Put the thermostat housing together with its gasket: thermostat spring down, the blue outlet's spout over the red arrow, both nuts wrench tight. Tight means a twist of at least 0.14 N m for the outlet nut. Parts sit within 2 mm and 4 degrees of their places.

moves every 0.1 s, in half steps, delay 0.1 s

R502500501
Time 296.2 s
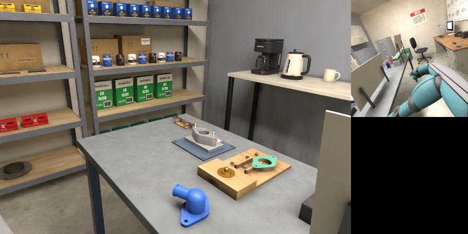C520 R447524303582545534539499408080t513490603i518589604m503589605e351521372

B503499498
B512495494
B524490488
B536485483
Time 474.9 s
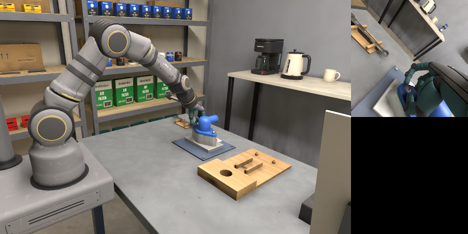C520 R523596485499600500579500561000t507529590i523547592m506537563e457509418

Rt503503500
Rt503502499
Rt504502499i497497498
Rt504502499
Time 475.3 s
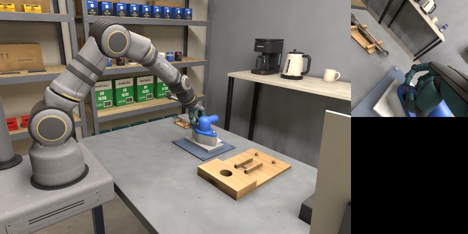C520 R523596485499600500579500561000t508529590i522547592m506537563e457509418

Rt504502499i496497498
Rt505502499
hold
Ri498496498
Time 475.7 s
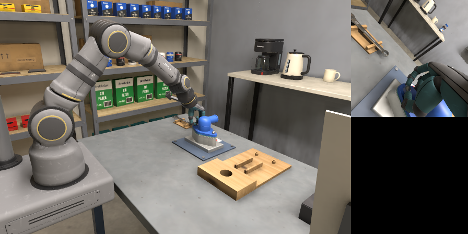C520 R523596485499600500579500561002t512528591i518549592m506537563e457509418

Rt501499500i499500500
Rt500498499i500503499
Rt499496499i501504499
Rt498497500i502503500
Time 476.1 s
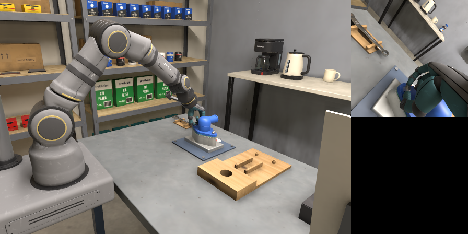C520 R523596485499600500580501561005t512526590i518551592m506537563e457509418

Rt496499500i504501500
Rt494501500i506498500
Rt493502500
Rt496502500i503497500
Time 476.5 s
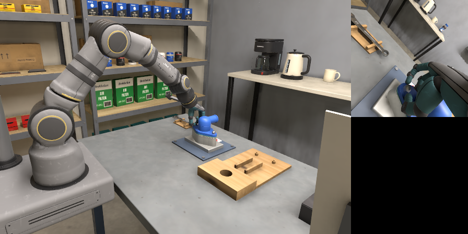C520 R523596485499600500579500561006t507525590i523551592m506537563e457509418

Rt500504500i499495499
Rt504506500i497494499
Rt505506499i496494498
Ri497496499
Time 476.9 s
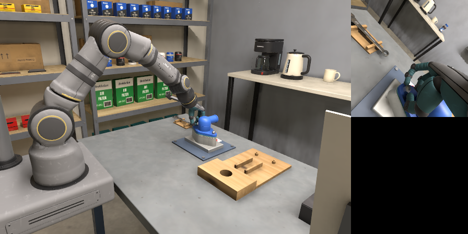C520 R523595485499600500579500561000t507530590i523547592m506537563e457509418

Rt503503499
hold
Rt503502499
hold
Ri497496498
hold
Rt503502499
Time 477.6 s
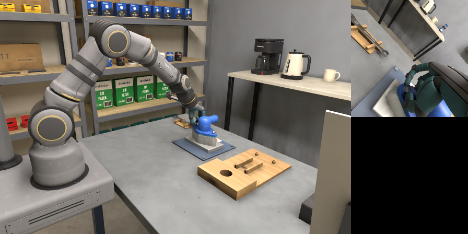C520 R523595485499600500579500561001t508529590i521548592m506537563e457509418

Ri498496498
Rt501501499i500497498
Rt499498500i502501499
Rt497497500i503503499
Rt498497500i501504500
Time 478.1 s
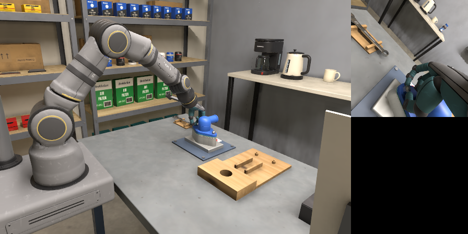C520 R523596485499600500580501561002t508528590i522548592m506537563e457509418

Rt501497500i498504500
Rt505497500i495503500
Rt507498500i493502500
Rt499500500i501500500
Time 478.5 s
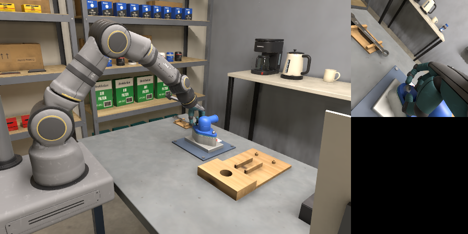C520 R523596485499600500579500561007t508525590i521553592m506537563e457509418

Rt501500500i499502500
Rt503499500i498503500m500500499
hold
Rt503504500i497495500
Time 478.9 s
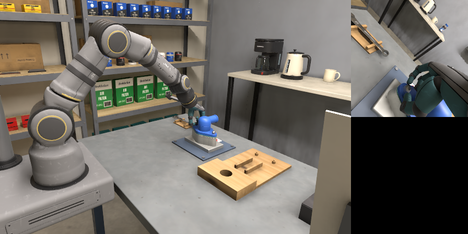C520 R523596485499600500579500561009t513524590i517555592m506537563e457509418

Ri499495500
Ri500495500
Rt500501500i500495500
Rt500497500i500495500
